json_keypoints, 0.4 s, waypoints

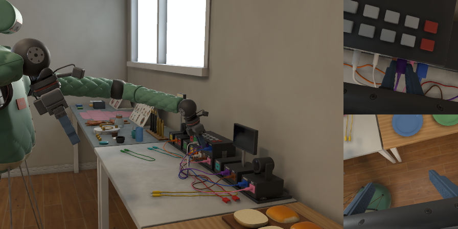R 395 -525 352, 41 8 -91, 20 -98 0, 110. L 931 182 119, 41 8 -91, 19 -98 0, 19. Base. Camera 498 -1392 549, 17 97 -17, 99 -17 2
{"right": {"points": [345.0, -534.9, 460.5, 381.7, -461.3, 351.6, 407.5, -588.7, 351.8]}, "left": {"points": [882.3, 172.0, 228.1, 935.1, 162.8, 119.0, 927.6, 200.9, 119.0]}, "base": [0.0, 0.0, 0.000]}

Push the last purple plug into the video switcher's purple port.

{"right": {"points": [345.1, -534.8, 460.5, 381.8, -461.3, 351.5, 407.6, -588.7, 351.8]}, "left": {"points": [881.2, 172.1, 228.9, 935.0, 157.2, 119.8, 925.5, 206.2, 119.9]}, "base": [-0.2, 0.0, 0.000]}
